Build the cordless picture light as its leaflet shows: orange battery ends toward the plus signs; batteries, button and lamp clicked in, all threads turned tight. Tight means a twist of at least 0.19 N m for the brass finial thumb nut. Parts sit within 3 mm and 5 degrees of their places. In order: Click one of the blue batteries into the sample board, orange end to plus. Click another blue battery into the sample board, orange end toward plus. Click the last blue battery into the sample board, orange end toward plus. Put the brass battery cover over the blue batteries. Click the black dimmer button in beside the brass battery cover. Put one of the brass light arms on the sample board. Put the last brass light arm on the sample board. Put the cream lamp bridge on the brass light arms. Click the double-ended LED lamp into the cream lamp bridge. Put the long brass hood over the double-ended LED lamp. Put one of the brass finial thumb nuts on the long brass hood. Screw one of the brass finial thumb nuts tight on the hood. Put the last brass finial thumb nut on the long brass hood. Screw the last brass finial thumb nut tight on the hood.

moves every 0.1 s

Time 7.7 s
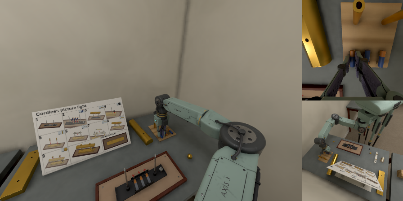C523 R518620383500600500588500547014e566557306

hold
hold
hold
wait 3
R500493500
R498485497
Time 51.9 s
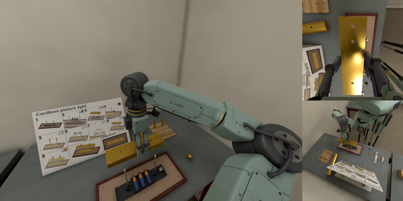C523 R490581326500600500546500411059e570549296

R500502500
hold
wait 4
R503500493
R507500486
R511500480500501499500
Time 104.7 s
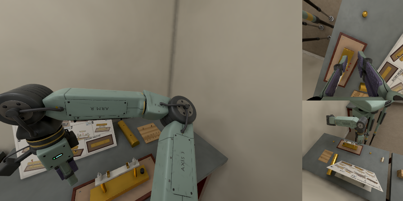C523 R437583297501600500421500561028e523543324

R441511477500478501500
R440513477500478501500
R441514477500478501500
R441515477500477501500
R442515477500478501500
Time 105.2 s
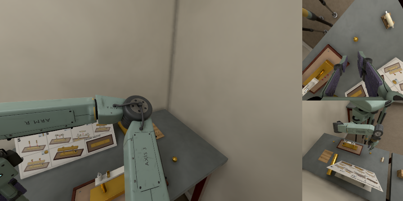C523 R407589285501600500403501525028e489544325

R442516477500478501500
R442516478500478501500
R441517478500478501500
R441517478500478501500
R445516479500480501500
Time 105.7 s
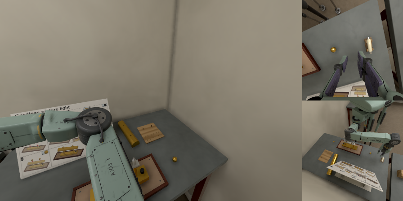C523 R377597272501600500401501486028e458550316

R449516481500481501500
R462518486500485501500
R475523491500490501500
R487523497500495502500
R495518500
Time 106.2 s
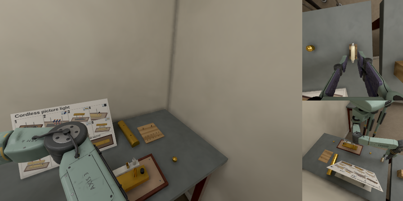C523 R362607266500600500405500468028e442558306

R499510501
hold
hold
hold
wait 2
R500508500
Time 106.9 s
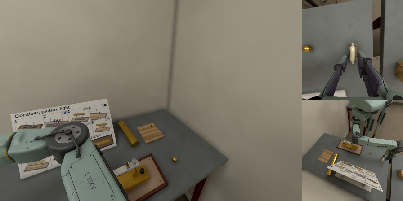C523 R362609267500600500405500468028e442559307

R500516500
R500521501
R500520501
R500516500
R500511500
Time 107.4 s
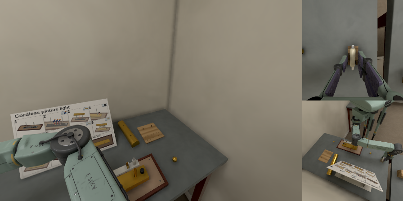C523 R362618267500600500405500468028e442563309

R500505500
hold
R500501500500500500481
hold
hold
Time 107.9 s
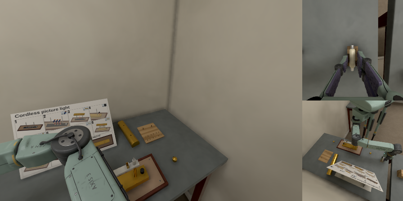C523 R362619267500600500405500468022e442564309

hold
hold
R500500500
hold
hold
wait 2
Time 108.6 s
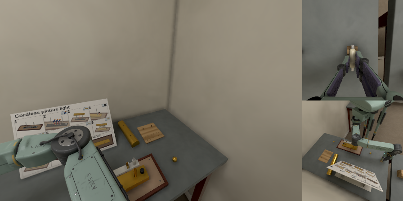C523 R362619267500600500405500468015e442564309

R501492500500501500500
R503483501500502500500
R514478506500506500500
R528479512500510499500
R543478518500515499500
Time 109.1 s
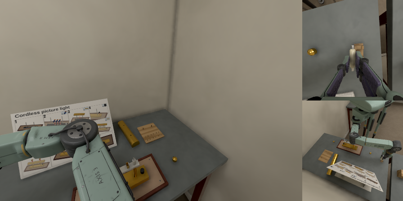C523 R370610270500600500402500478015e447559312

R553475521500520500500
R558473522500522500500
R560473523499522499500
R560473523499522498500
R559474523499522498500
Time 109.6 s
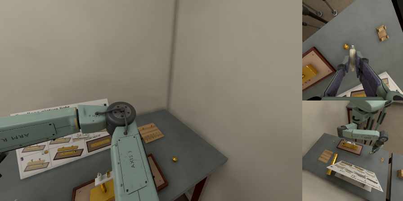C523 R399597282499600500401499516015e475549324

R560473524500523499500
R560472524500523499500
R560473524500523499500
R561474524500523499500
R561476523499522499500
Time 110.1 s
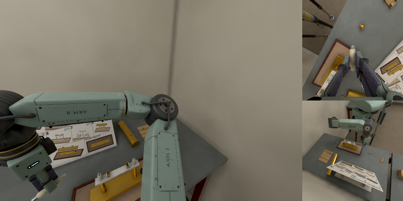C523 R430583294499600501415499553015e510543326

R561478524499523498500
R562483525499523498500
R562490525500523499500
R559500523500522499500
R554509521500520499500
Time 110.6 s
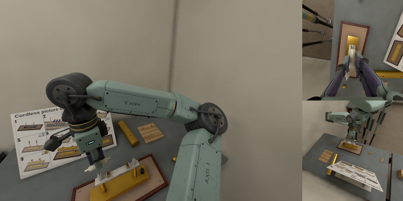C523 R461578306499600500443500582015e543546317

R540516516500515499500
R529519512500511499500
R515516506500506499500
R505513502
R500507500500500500500
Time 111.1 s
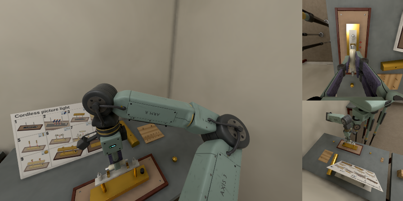C523 R471586310500600500455500589015e557553312

hold
hold
hold
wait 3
R500502501
R500503501
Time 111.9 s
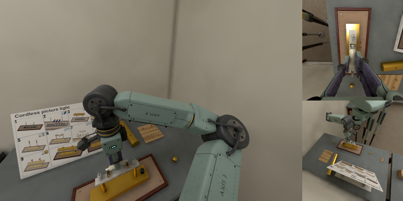C523 R471587311500600500454500589015e557553312

R500505501500499500500
R500506500
R500507500
R500507500
R500508500
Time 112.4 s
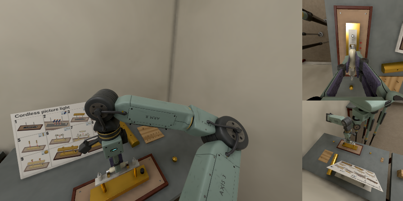C523 R471590311500600500453500589015e557555313

R500508500
R500508500
R500508500
R500509500
R500508500
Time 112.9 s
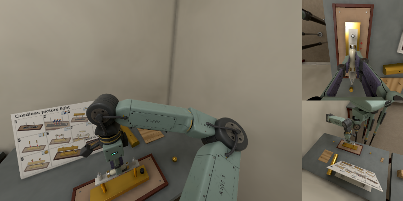C523 R471593311500600500454500589015e558557313

hold
hold
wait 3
R500504500
R500501500500500500511
R500500500
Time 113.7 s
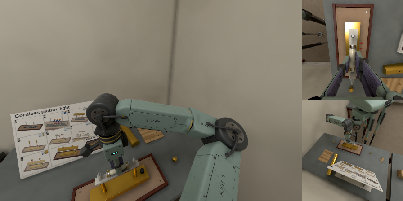C523 R471593311500600500454500589016e558557313

hold
hold
R500498500
R500492500
R500484502500501500540
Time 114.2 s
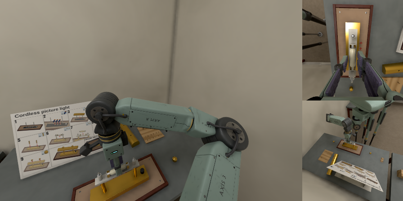C523 R471591311500600500454500589026e558556313

R498476510500505500540
R497473521500511500540
R495482537500519500538
R493493552500526500500
R491504561500530500500
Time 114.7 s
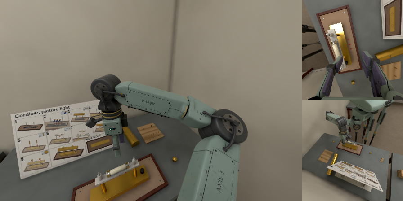C523 R468582328500600499482501598058e554549312

R491511564501532500500
R491516564501533500500
R491518564501533500500
R491520562501532500500
R491522563502532500500
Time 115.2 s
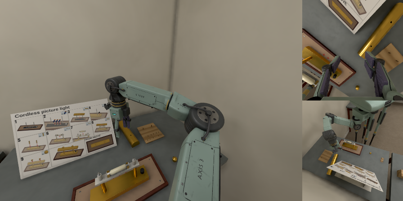C523 R464591361500600499539501592068e543547319

R491522561502531500500
R491522560502531500500
R492522556501529500500
R493522550501525500500
R495524536502518500500
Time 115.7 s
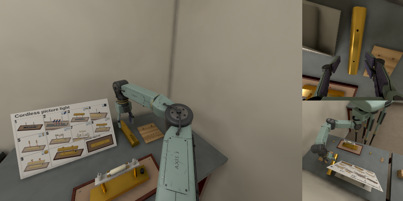C523 R460601388500600498578501563068e526553327

R497526520502510500500
R499522509
R499515503
R500507500
hold
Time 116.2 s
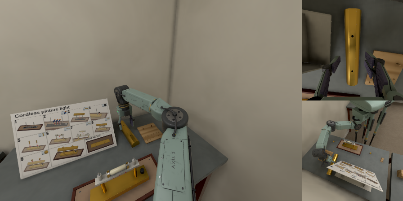C523 R459609392500600500581500559068e524557330

hold
R499500500500501500500
hold
R500500500
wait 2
R500506500
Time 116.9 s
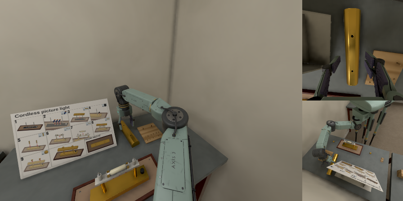C523 R459609392500600500582500558068e524557330

R500513500
R501521500
R501523499
R500521499
R499518500
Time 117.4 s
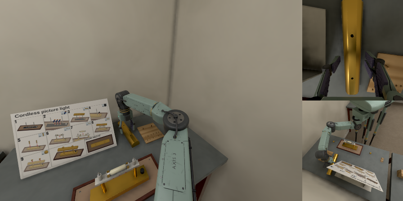C523 R459619391500600500582500558068e526561330

R500513500
R500508500
hold
R500501500
R500500500500500500474
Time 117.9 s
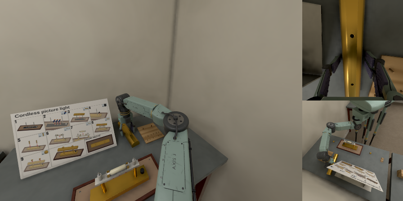C523 R459623392500600500582500558068e526563331

hold
hold
hold
hold
hold
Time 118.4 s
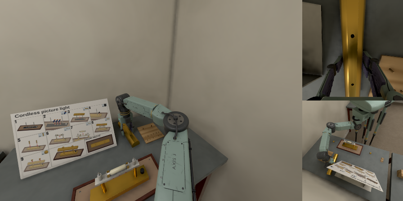C523 R459622392500600500582500558051e526563331

hold
hold
hold
hold
R500492500500499500500
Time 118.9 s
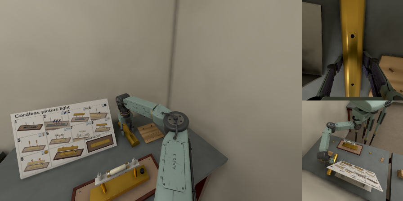C523 R459622392500600500582500558051e526563331

R502485498
R512481493500496500500
R524483486500491500500
R538483478500485500500
R547482470500481500500
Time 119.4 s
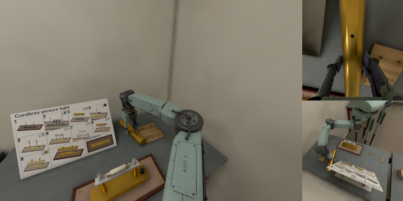C523 R470614385500600501571499570051e536558326

R546478462499476500500
R538475454499472500500
R521472447499469500500
R506471442499468499500
R492472441498468499500
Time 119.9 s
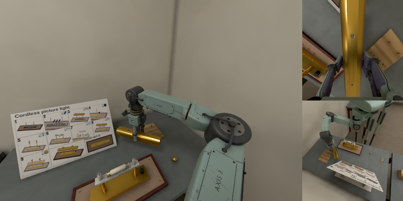C523 R483601359500600501527499596051e557552311

R484473442498468499500
R478473444499469500500
R476473445499471500500
R476476449499473500500
R477479455499475500500
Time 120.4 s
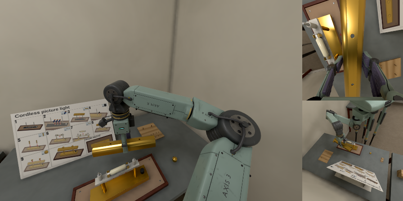C523 R472588332500600501476499597051e558548308

R481482462499479500500
R485485470499484500500
R490490480499490500500
R493493487499493500500
R497497494
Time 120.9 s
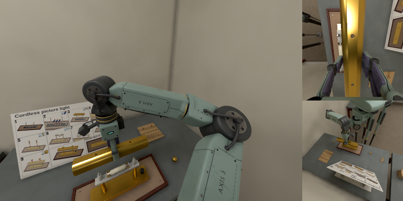C523 R467582320500600501455500589051e553545311

hold
hold
hold
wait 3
R503500494
R506500487
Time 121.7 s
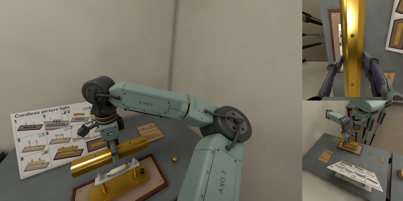C523 R467582318500600500455500589051e553545310

R509500482
R510502481
R508507485
R505511491
R502514496
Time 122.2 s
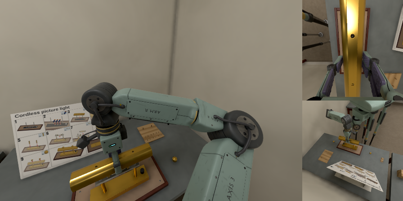C523 R471586311500600500455500589051e558547308

R500516499
R500516500
R500514500
R500510500
R500506500
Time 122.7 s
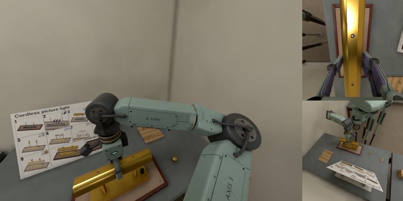C523 R471593311500600500455500589051e559550308

R500505500
R500505500
hold
hold
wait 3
R500501500
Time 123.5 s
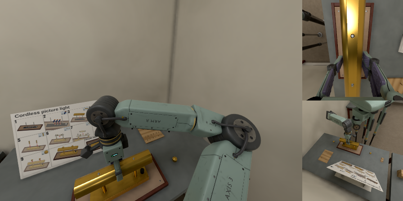C523 R471594311500600500455500589051e560551309

R500504500
R500505500
R500504500
hold
hold
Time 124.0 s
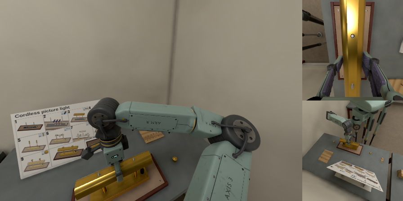C523 R471596311500600500455500589051e560552309

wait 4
R500500500500500500514
hold
hold
hold
R500499500
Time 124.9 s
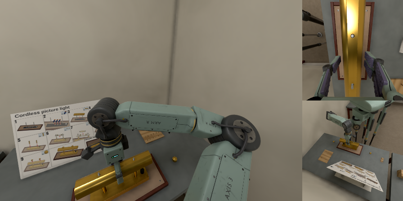C523 R471596311500600500455500589065e560552309

R500492500
R501482500
R504467502
R510457505500500500471
R523456512
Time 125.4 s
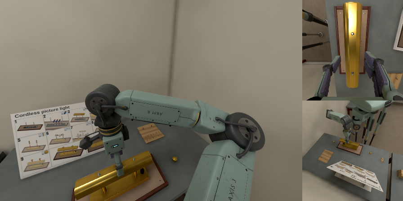C523 R473584312500600500455499589064e560548307

R537467517
R549482524e530503469
R556495527e535499456
R558508527e533502455
R558517527e528508460
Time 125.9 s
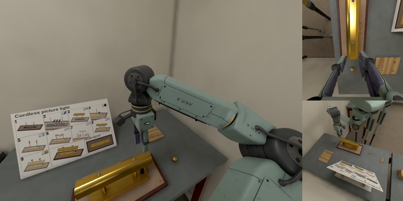C523 R497576324499600500455500589036e574549291

R555526527e524507461
R551533525e520512468
R549540523500500499500e517511470
R545544522e514512475
R539543519
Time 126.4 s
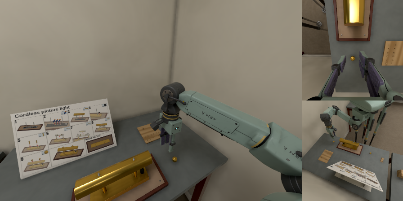C523 R523593336499600499455501589036e584555274

R533540516
R523536511
R513532506
R505523502
R501515501
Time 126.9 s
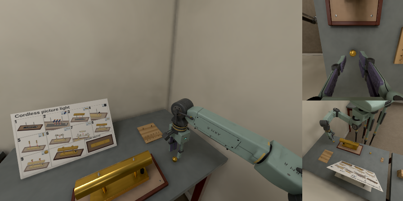C523 R533610341500600499455500589036e588565271

R500507500
hold
hold
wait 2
R500508500
R499516500
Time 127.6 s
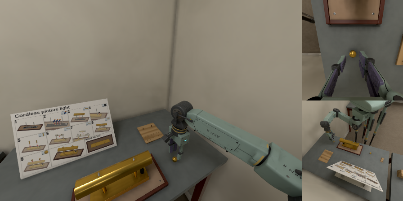C523 R533613341500600500455500589036e589566271

R499522500
R499522500
R500517500
R500511500
hold
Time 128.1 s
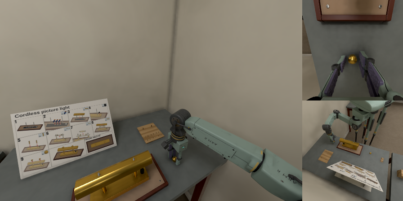C523 R533622341500600500455500589036e589570271

R500501500
hold
R500500500500500500478
hold
hold
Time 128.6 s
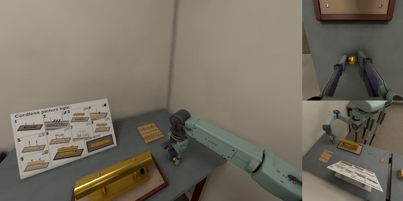C523 R533622341500600500455500589025e589571271

hold
hold
hold
hold
hold
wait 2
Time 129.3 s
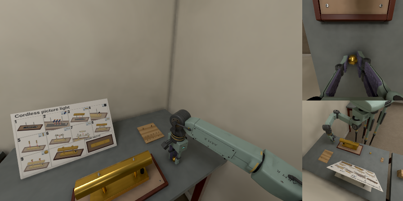C523 R533622341500600500455500589023e589571271

R500492500
R498483500500498500500
R488471501500490500500
R476464502500480500500
R466456503500472500500e485473524
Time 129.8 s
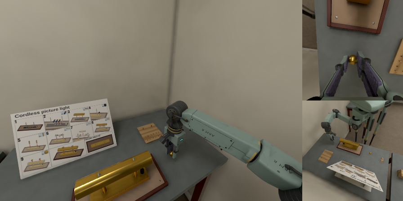C523 R527610342500600500439500579023e587566275

R460452504500467500500e480462524
R457450502500464500500e477466528
R455453499500462500500e477478531
R456461492500460500500e479489531
R457469485500458500500e480494529
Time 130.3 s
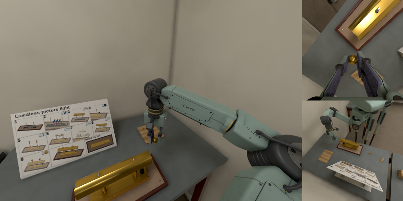C523 R504587340501600501403500524023e576552289

R460478478499458500500e483499526
R462485474499459501500e484500522
R466492472499462501500e487491511
R472497472500466500500e489491508
R477501475500472500500e491498510
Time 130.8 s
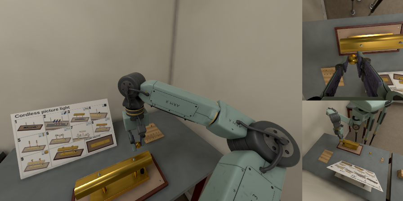C523 R487581326501600501410501457023e568549298

R483503480499478501500e493506512
R488503486499485501500
R493501491500491500500
R497500495500496500500
hold
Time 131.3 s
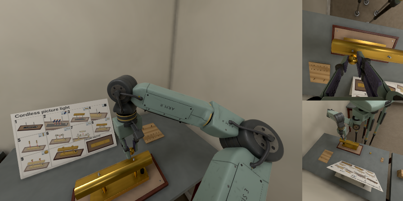C523 R482582321500600500420500440023e566550302

hold
R500500501
hold
hold
hold
R503501496
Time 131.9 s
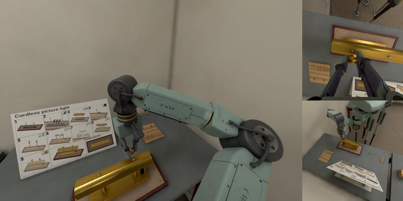C523 R482582321500600500420500440023e566551302

R506502492
R507502492
R505501494
R503502496
R501504498
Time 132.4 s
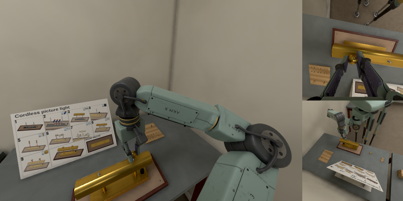C523 R485583318500600500420500440023e568552300

R500505500
R500505500
R500505500
R500505500
R500505500
